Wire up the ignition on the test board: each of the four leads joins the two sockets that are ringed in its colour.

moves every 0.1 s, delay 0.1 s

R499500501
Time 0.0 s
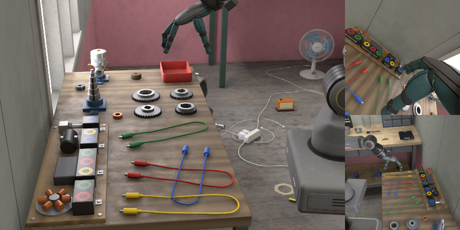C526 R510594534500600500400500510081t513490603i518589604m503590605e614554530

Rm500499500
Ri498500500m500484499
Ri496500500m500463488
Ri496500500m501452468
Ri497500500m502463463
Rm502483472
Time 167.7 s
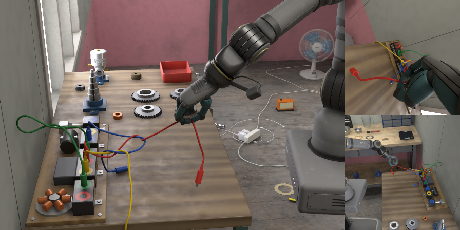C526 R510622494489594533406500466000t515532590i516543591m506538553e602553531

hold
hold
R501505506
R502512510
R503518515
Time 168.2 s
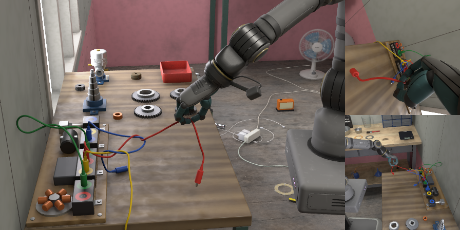C526 R510623494489594533406500466000t515532590i516543591m506538553e602553531

R501522516
R493521512499499500500
R483519507
R475515500497499499500
R471513496495499498500
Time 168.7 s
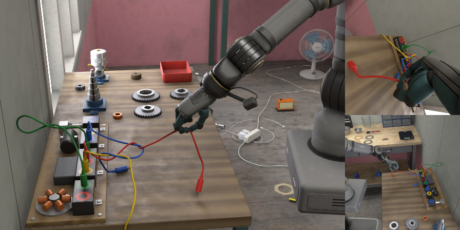C526 R509631500488594532406500465000t515532590i516543591m506538553e600553530

R471514493494498498500
R472516493493497498500
R475520493493497498500
R478523494493497498500
R481526496493498498500
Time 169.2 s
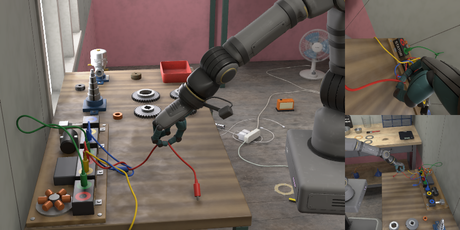C526 R497639496491597524407501462000t515532590i516543591m506538553e590556520

R484528497493498498500
R487530497492498498500
R489530497492497498500
R492529498493497498500
R494526499494498498500
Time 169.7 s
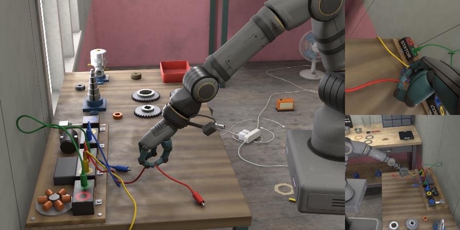C526 R490651494494599513409500459000t515532590i516543591m506538553e578561519

R495522499496498498500
R496517500497499499500
R498511500t500504498i501497497m500499502
Rt499494501i499508500m500500505
Rt499487502i498516500m500498507
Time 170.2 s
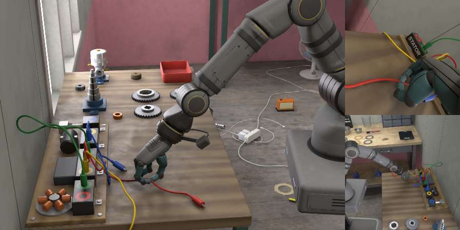C526 R488660493496600507410500457000t515532590i516543591m506538553e570565523

Rt499485501i497517500m500499507
Rt499490500m500500505
Ri499505500
Ri500501500
Rt500497500i500503500
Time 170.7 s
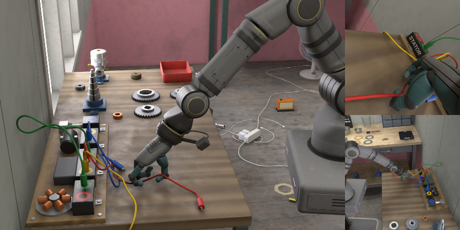C526 R488661493496600507410499457018t514518591i514561591m506537562e570565523

R499499500
R498499500
R497494499
R498488500
R498480500
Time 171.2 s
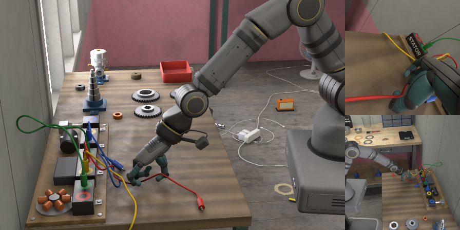C526 R487661493496600507410499457023t513515591i514564591m506537562e570565523

R499475500e512493498
R501473501e514492499
R503474502e515492500
R503483503
R502492502
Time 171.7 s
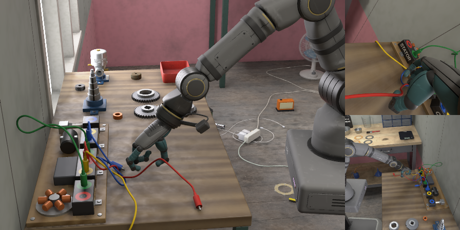C526 R488650493496600507410499457023t514515591i514564591m506537562e575562523

hold
R500499501
hold
hold
hold
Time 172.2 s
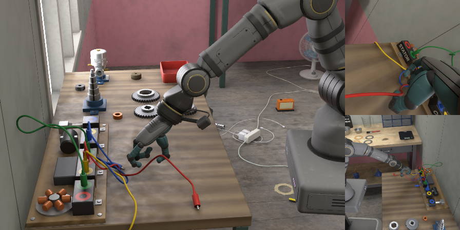C526 R488649493496600507410499457023t514515591i514564591m506537562e576561523

R500505505t499497500i499502500
R501511509499500499500t498496500i499504500
R501517513498500499500t499496500
R501521515497500498500
R502523515497500498500
R504523514497500498500
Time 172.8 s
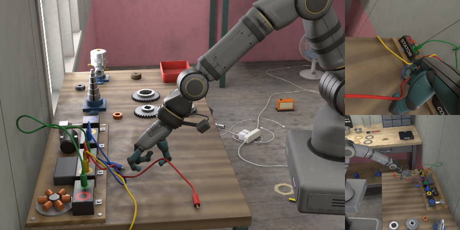C526 R488654497497600505410500457029t513511591i513568591m506537562e574562526

R508520514497500499500
R511516515497500498500
R512510514
R511503512498500499500
R509494507
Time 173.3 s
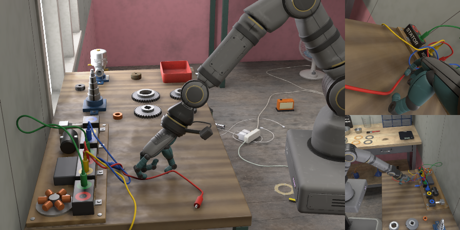C526 R492662503500600501410500457029t513511591i513568591m506537562e571564534

R505484504
R504476501
R503472500
R503472499
R503476499
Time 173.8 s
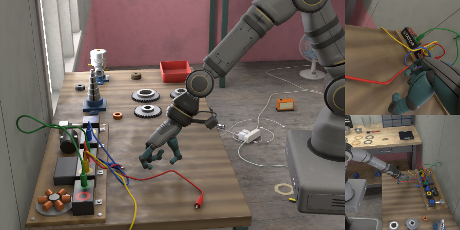C526 R495655504500600500410500457029t513511591i513568591m506537562e577560535

R502484499
hold
hold
hold
R505498497498502500500t500503500i500497500
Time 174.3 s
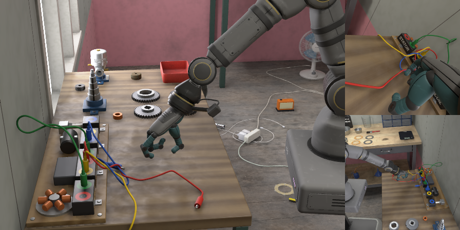C526 R495649504500600500410500457029t513511591i513568591m506537562e581558534

R511497493496505500500t501506500i501495500
R516496490493510499500
R518495488491514499500i501495500
R518496488489516499500i500495500
R519496488488517499500
